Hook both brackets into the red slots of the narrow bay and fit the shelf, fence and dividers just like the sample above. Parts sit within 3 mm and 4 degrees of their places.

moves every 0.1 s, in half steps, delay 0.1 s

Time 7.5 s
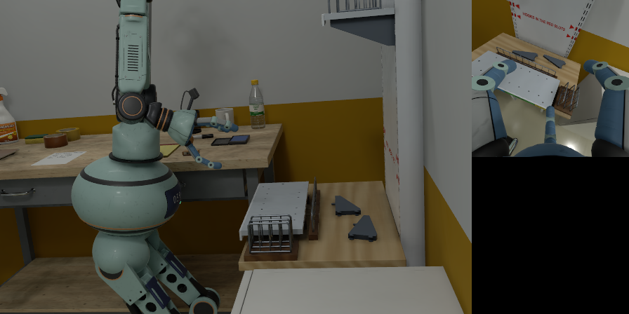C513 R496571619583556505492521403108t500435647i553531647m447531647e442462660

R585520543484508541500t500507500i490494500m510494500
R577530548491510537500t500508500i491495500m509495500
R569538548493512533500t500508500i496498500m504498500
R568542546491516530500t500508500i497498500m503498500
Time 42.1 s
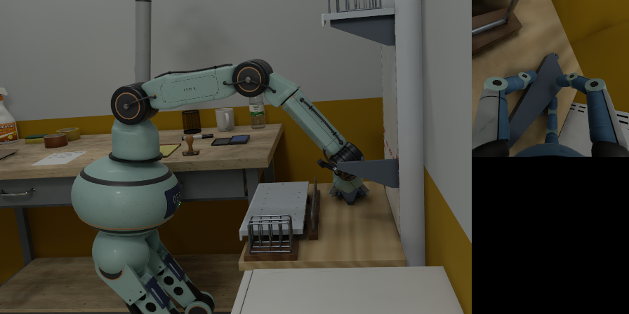C513 R581633690515559579591460512042t500467646i515509641m471522646e513536660

hold
hold
R496476501
R489450502499500498500
R489432505494504499500
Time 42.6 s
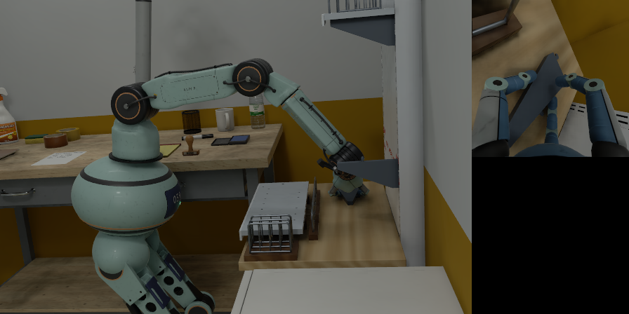C513 R581630690516559579591460512042t500466646i515509641m471521646e512531661

R488432508486510500500t500514496m513482494
R496442512470522498500
R500456519455532493500
R503462522445536488500
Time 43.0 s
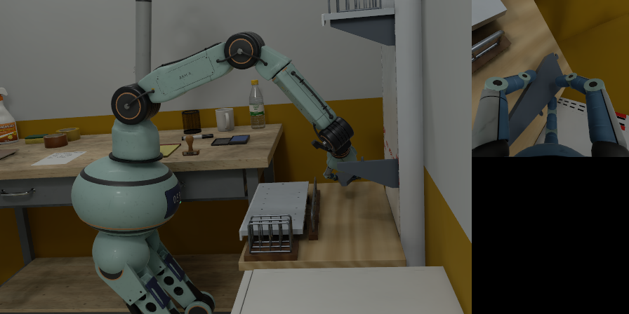C513 R580617693529574561591459506043t500466646i515509641m470521646e505506669

R504462524440538484500m513481494
R504462524436538479500
R500464522433536477500
R500468519440530477500
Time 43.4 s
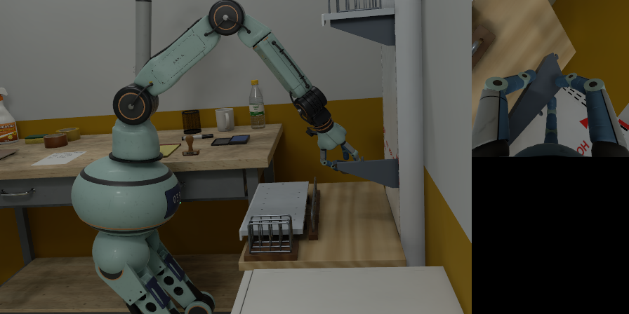C513 R581609696552585511585448503043t500465647i515509641m470520647e494488686

R503470519449526473500
R506472520450526471500
R507470522446528468500
R505472523444530465500
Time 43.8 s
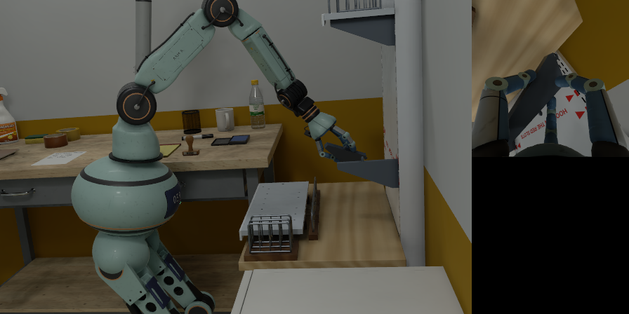C513 R582602698566568469574433510043t500465647i515509641m470520647e493489701

R506474524446530461500
R510476522449530459500m512481493
R516478518453530457500
R528486513462524463500
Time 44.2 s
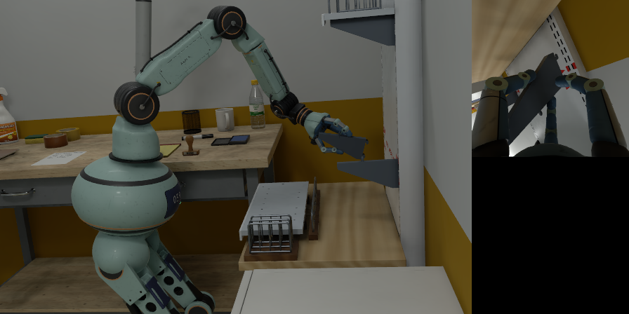C513 R585594701570528434555420524043t500465647i515509641m470520646e499505718

R543496503481512481500
R537500495
R518500495499500498500
hold
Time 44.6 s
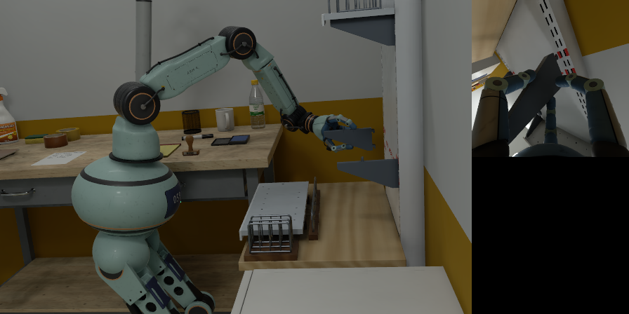C513 R591593701568517428550418528043t500465647i515509641m469519646e503514720

R501500502
hold
hold
R513496498498500504500
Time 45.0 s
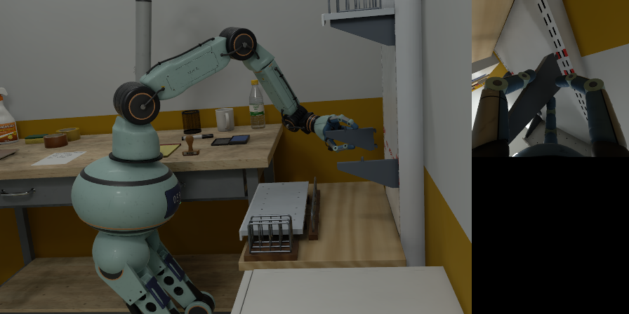C513 R591593701568517428550418528043t500465647i515509641m469519646e503514720

R524494501497498507500
R522496500m512482494
R513498498498500501500
hold
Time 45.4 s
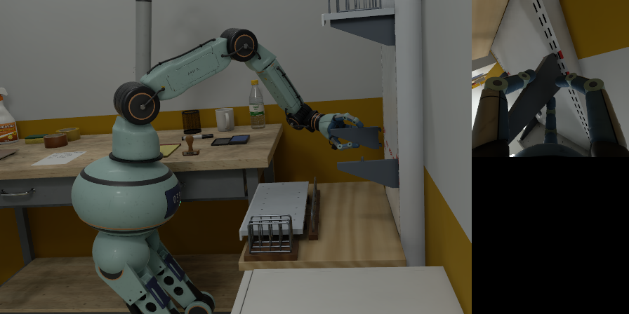C513 R596592701568518428552420530043t500465647i515509641m469519646e504515720

hold
hold
R502498499500498500500
R503498498501498502500
R505498497
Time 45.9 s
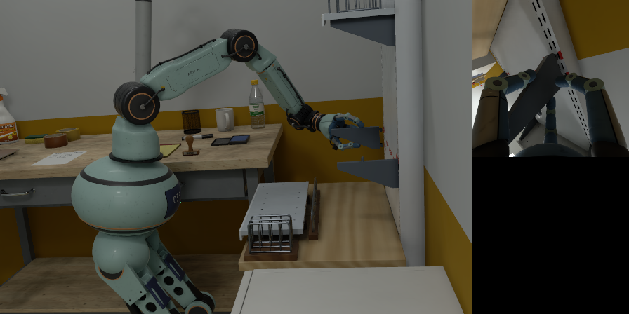C513 R596592701568518429552420530043t500465647i515509641m469519646e504515719

R506498498
R509500499
R512500500
R511500498
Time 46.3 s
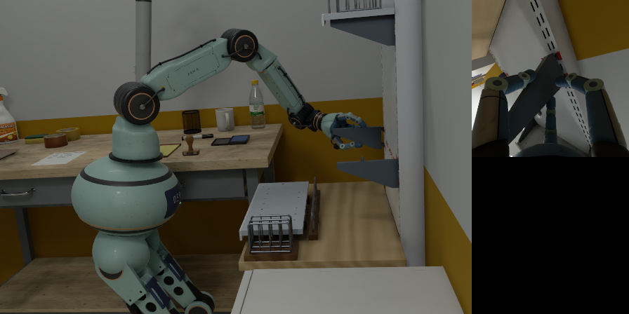C513 R598592701568518429552420529043t500465647i515509641m469519646e505516719

R509500499
R504502499
R502506499
R500510500
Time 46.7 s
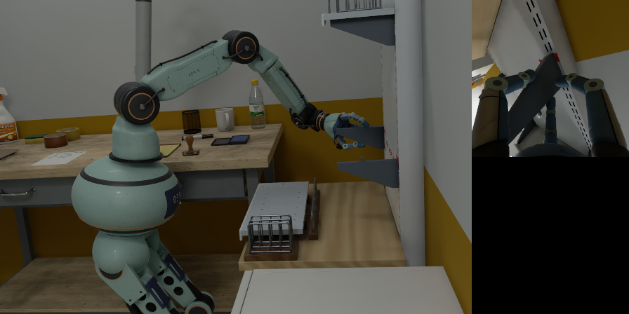C513 R599593700568518429552420530043t500465647i515509641m469519646e505517719

R500512500
hold
hold
hold
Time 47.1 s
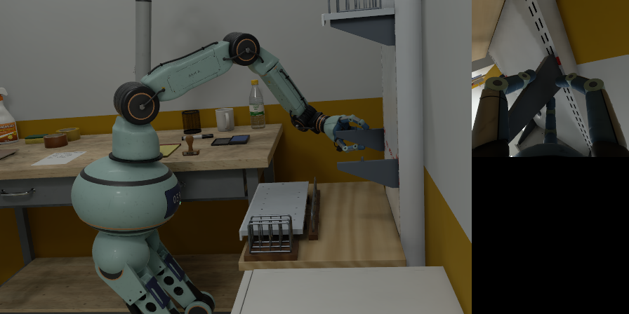C513 R599594700568518429552420530043t500465647i515509641m468520646e506518719

hold
R500500500t500511496m511490496
Rt500504499m503495499
Rt500499500i501501500m499500500
Rt500496500i503502500m497501500
Rt500495500i505503501m496502500
Rt500491500i516509504m492503500
Rt500494500i517510504m494502500
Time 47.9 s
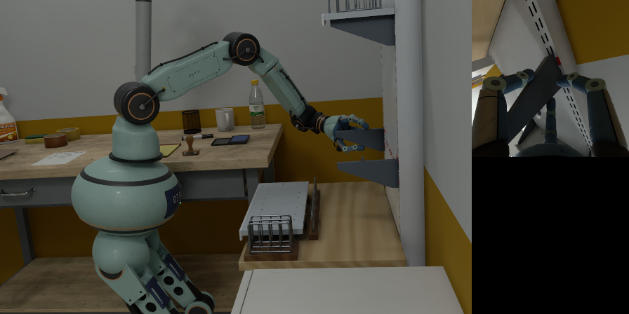C513 R599594700568518429552420530052t500461647i519511642m465522647e506518719

Rt500497500i515509504m499500500
Ri509505502
Rt500501500
R499500503m501499500
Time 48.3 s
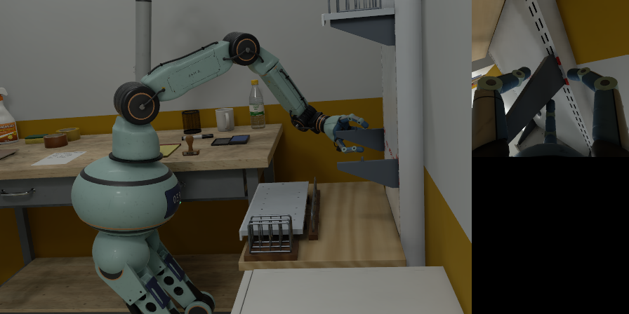C513 R599594700568518429552420530070t500456647i536521646m462522647e506518719

R498500518i501501500
R490500533i501501500
R473500532
R454500525
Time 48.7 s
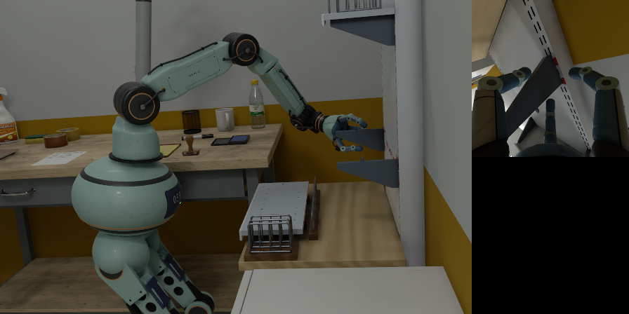C513 R598594705568518429552420530070t500457647i537521646m462522647e504518722

R435498525
R424500526
R433500522
R454500513
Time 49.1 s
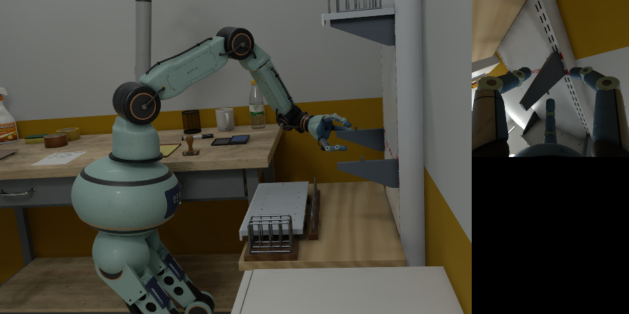C513 R582594711569518430552420530070t500457647i537521646m462522647e499511726

R478500507
R492500503
hold
hold
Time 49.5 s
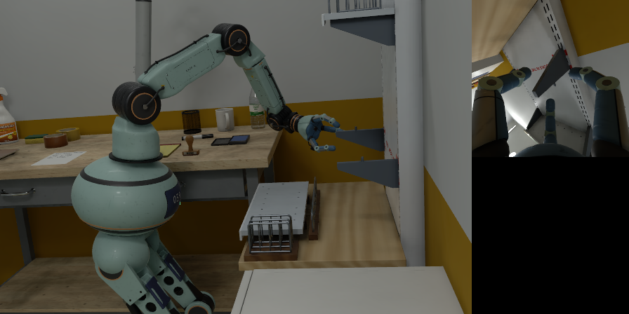C513 R579594712568518429552420530070t500457647i537521646m462522647e498510727

R477502491503492508500t500494500i506503500m495503500
R450504482506482517500t500482500i516509500m485509500
R428502470513476523500t500471500i525515500m475514500
R416502462519472528500t500468500i529517500m471516500
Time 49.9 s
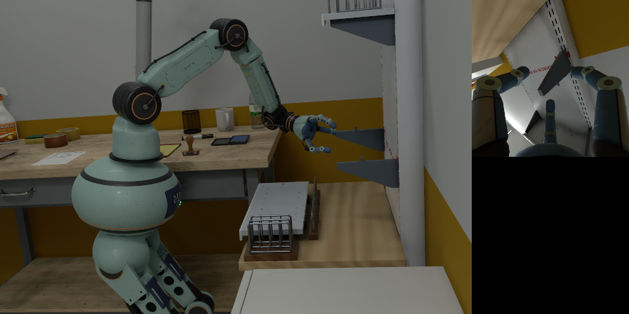C513 R570595709573529439557424532101t500441647i550529647m450529647e494499723

R415504450527474530500m479512499
R421508441536480529500
R433510434543488529500t500496499
R445510426545494528500
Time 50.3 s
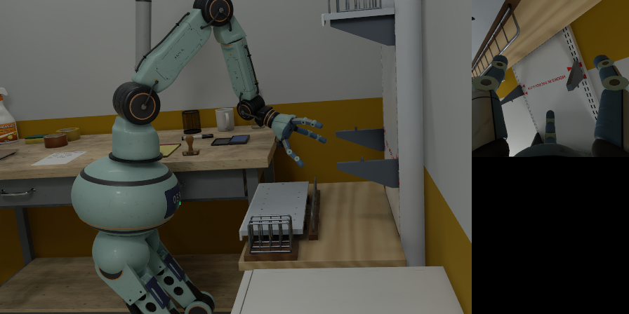C513 R552598697572557462568430524142t500419647i571541647m429541646e483480706

R460510424546502527500t500499500
R474510424542508525500
R489512421538510525500t500501500
R500512419535510528500
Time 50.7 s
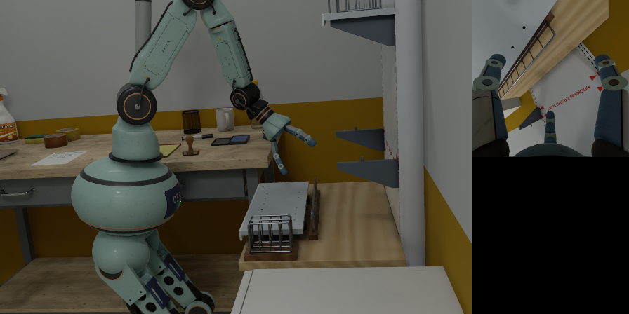C513 R545600683561577480579439503142t500417647i571541647m429541646e475471688

R514512419527508527500
R530512421522506526500
R552514411517506527500
R567516401510506527500
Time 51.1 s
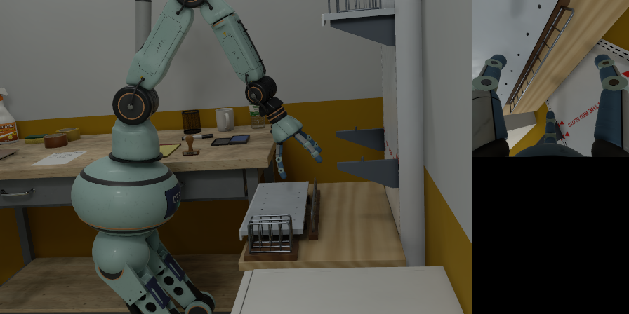C513 R549603666543590494589457488142t500418646i571541647m429541646e479474676

R556530418501504521500
R535542455499502510500
R518534484
hold
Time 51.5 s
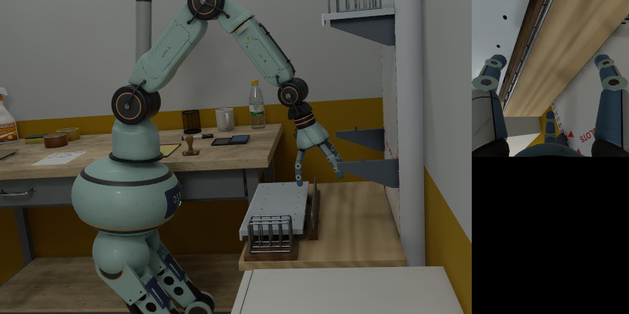C513 R560610651530595495594469484142t500418646i571541647m429541646e488484670

hold
R498498501500500500500
hold
R501500502
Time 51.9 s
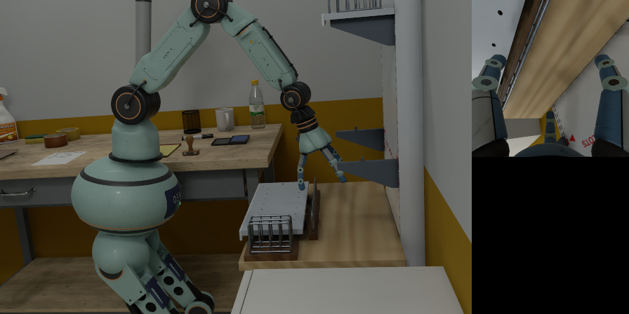C513 R560611651531595495594469484142t500418646i571541647m429541646e488484670

hold
R503502501
R513516498
R528534499
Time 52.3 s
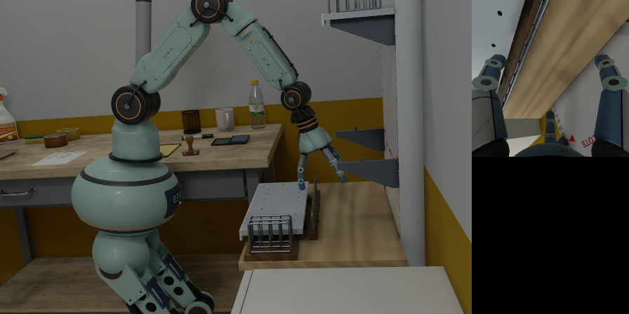C513 R561611651531595495594469484142t500418646i571541647m429541646e490485670

R532544498
R528544499
R516538499
R507528500
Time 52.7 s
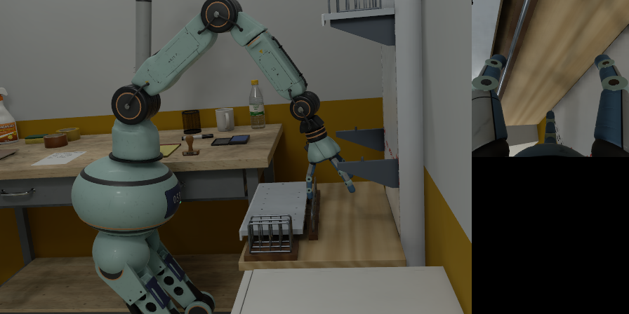C513 R567621651530595495594469484142t500418646i571541647m429541646e496493669

R500516500
hold
hold
hold
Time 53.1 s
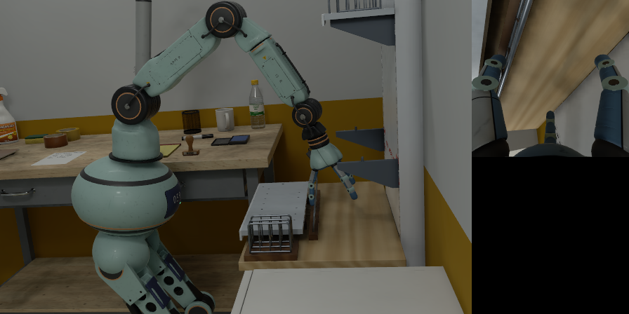C513 R567623651531595495594469484142t500418646i571541647m429541646e497495668

R488500503
R476500504
R472500504
R470500505
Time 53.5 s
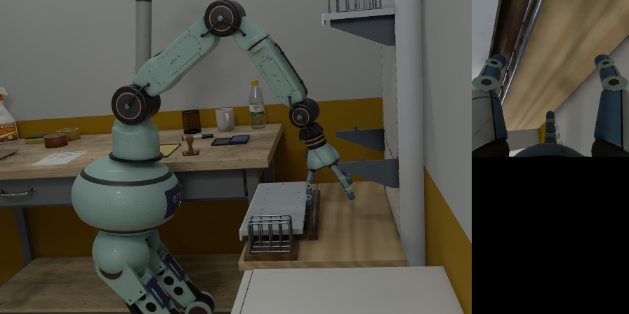C513 R564623651531595495594469484142t500419647i571541647m429541646e496493668

R468502506t500497499
R466502506t500493498
R467502505t500491497
R467502505t500491497
